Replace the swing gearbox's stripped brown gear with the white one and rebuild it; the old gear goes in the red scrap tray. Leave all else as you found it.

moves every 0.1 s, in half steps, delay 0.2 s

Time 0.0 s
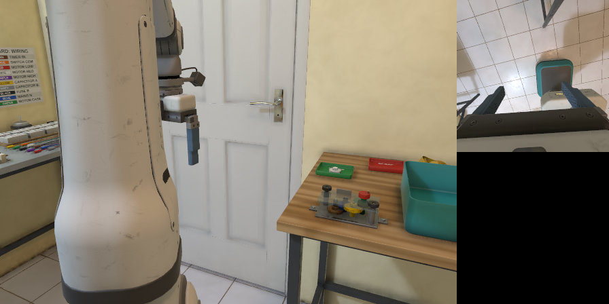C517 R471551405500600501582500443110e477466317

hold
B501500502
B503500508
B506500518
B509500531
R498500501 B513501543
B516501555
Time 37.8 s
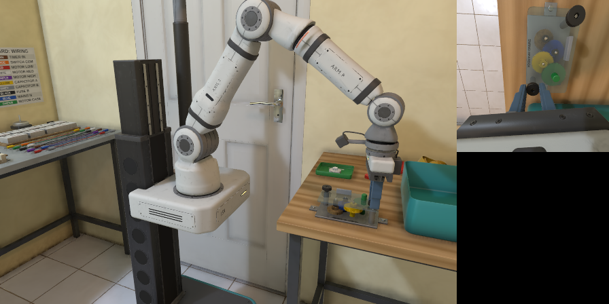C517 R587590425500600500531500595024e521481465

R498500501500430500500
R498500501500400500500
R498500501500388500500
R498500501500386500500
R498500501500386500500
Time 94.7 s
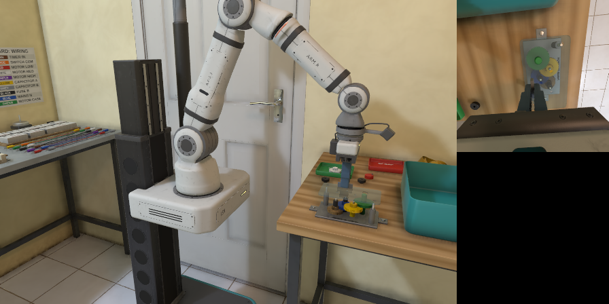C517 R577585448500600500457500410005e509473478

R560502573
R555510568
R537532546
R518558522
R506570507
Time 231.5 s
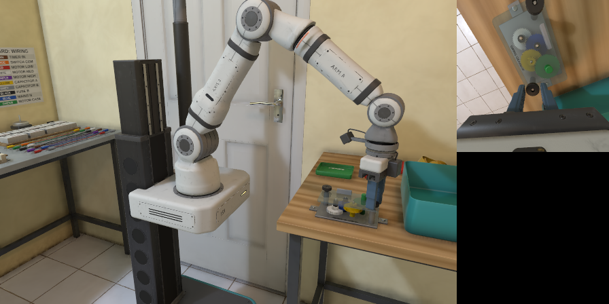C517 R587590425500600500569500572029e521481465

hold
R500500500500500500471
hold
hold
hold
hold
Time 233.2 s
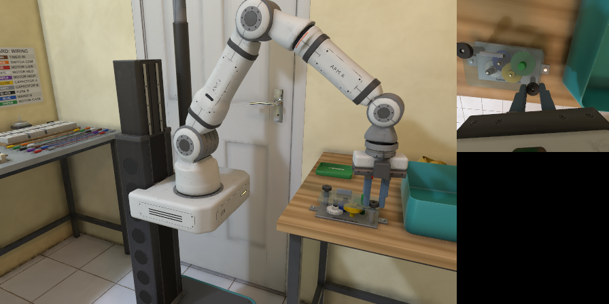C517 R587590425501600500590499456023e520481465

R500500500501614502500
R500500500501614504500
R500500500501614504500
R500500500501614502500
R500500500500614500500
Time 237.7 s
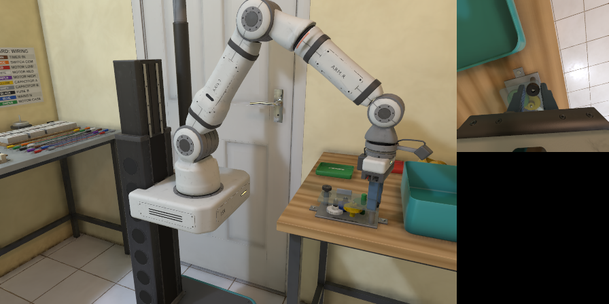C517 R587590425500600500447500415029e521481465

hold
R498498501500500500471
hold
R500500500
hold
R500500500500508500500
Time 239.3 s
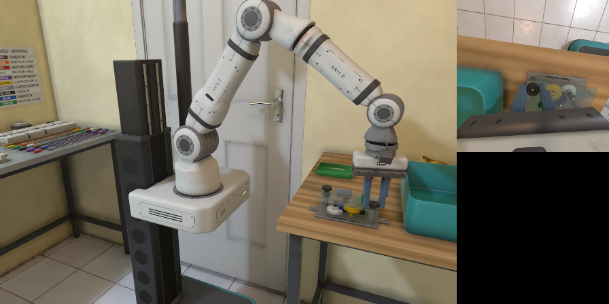C517 R587590425501600500409501542023e521481465

R500500500501614502500
R500500500501614502500
R500500500501616502500
R500500500501610502500
R500500500500570500500
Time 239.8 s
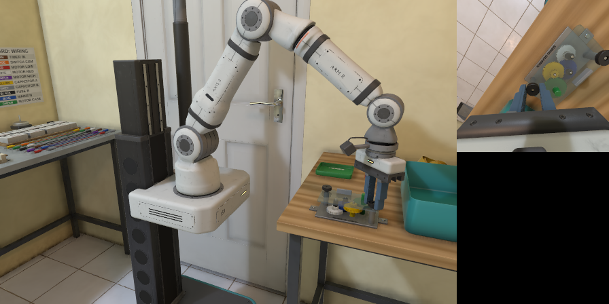C517 R587590425500600500489500599024e521481465

R500500500500530500500
hold
hold
R500500500500504500515
hold
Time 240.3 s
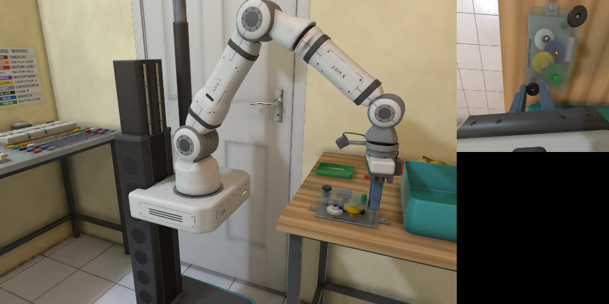C517 R587590425500600500530500595023e521481465

R500500500500502500500
hold
R500496500500498500500
R501480504500484500500
R503466512500466500500
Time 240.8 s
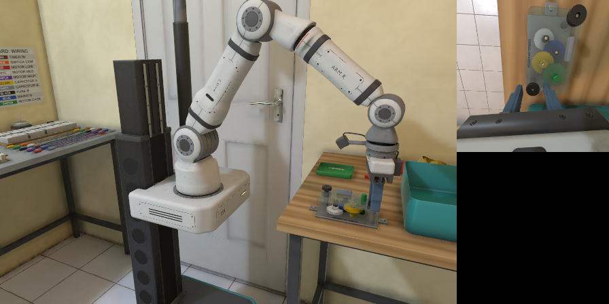C517 R587590425500600500530500595038e521481465

R514472538499438498500
R527488565499416498500
R535498588500404500500
R540498599500404500500
R541498603502404499500
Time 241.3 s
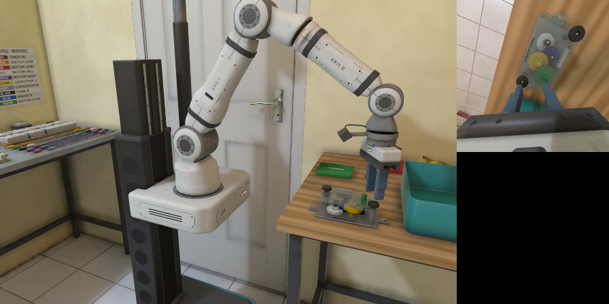C517 R591585435500600500480500598038e520479471

R542500605502404499500
R542500605502404499500
R541500603502404499500
R541500603502404499500
R541500603500402500500
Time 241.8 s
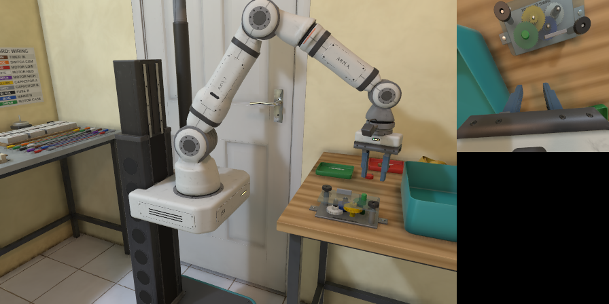C517 R602585463500600500411500546038e526480482

R542500605500402500500
R541502603502404499500
R538514600502404499500
R536526592502404499500
R526540568502404499500
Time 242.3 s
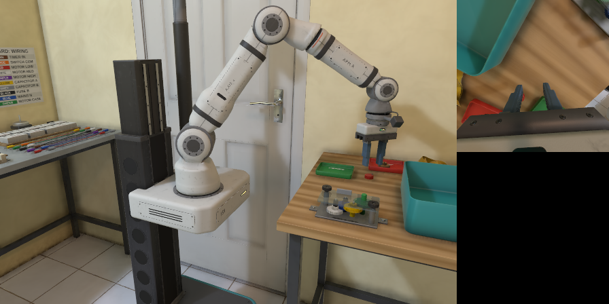C517 R613585490500600500409500459038e533485493

R514546538502410499500
R505532513502444499500
R501510502502478499500
R499500498
hold
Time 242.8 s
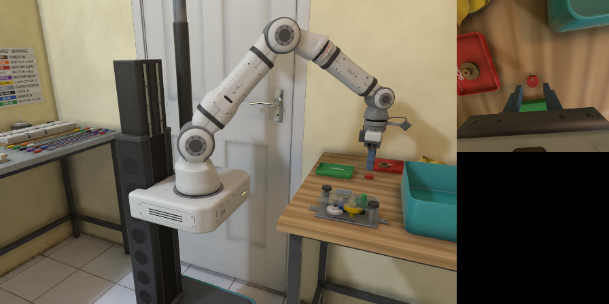C517 R618594502500600500456500410038e539489497

R500504500
R500518500
R499532498499502498500
R499538498
R499534498
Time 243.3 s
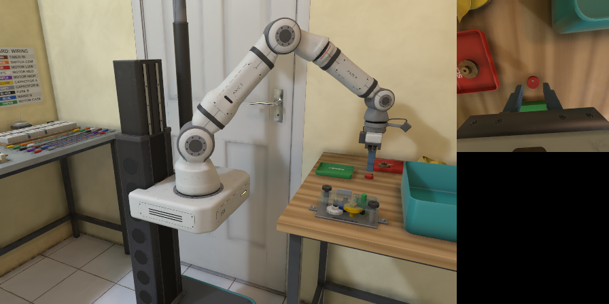C517 R618597502500600501457500410038e541491497

R500520500
hold
hold
hold
R500500500
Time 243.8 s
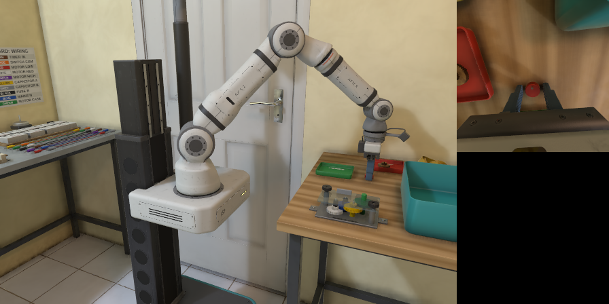C517 R618602502501600500456501410038e542492497

R500500500500500500462
hold
hold
hold
hold
hold
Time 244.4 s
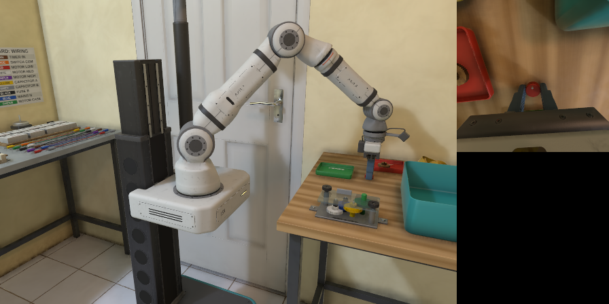C517 R618603502501600500456501410027e542492497

R500488500
R498466499
R493440489501500502500
R487422474
R478426454
R468444432
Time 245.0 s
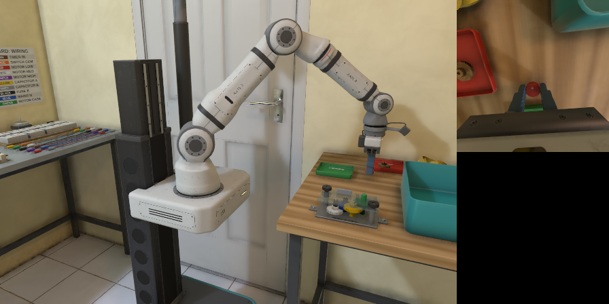C517 R618594500500600501456501410027e537488495

R460468417
R456486410
R455496408
R455498406
R455498408
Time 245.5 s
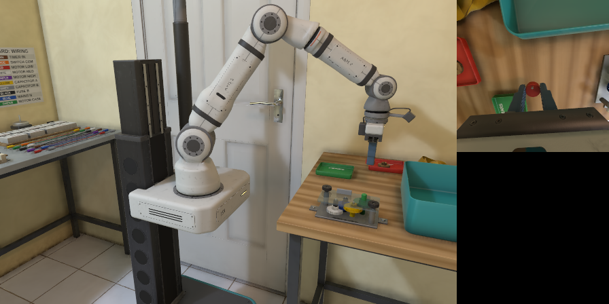C517 R608584481500600501456501410027e527480487

R454500409
R454500409
R455500406
R456500410
R456500412
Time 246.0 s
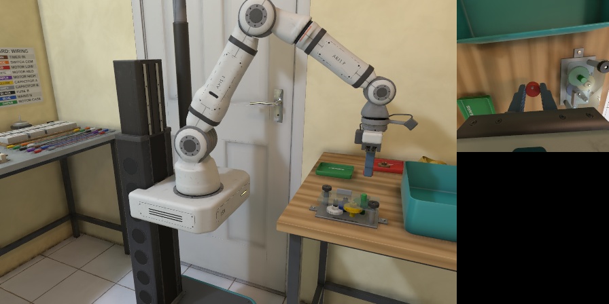C517 R595584456500600501456501410027e520477478

R462504427
R474510449
R487512472
hold
R499502498
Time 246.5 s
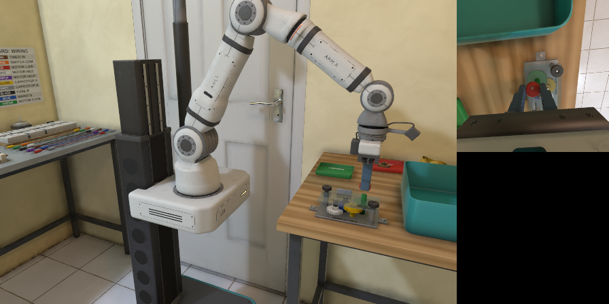C517 R586585438500600501456500410027e517477471

hold
hold
R500506500
R501514502499500498500
R500518500
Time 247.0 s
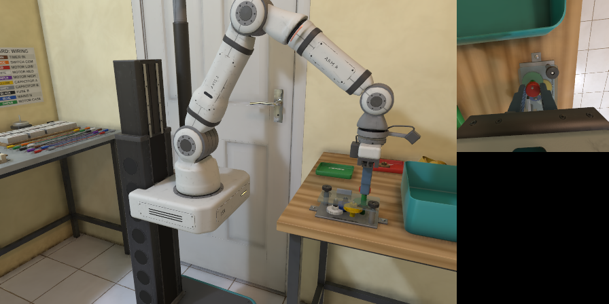C517 R586586437500600500456500410027e517477471

R500518500
R500518500
R500518500
R500526500
R500532500
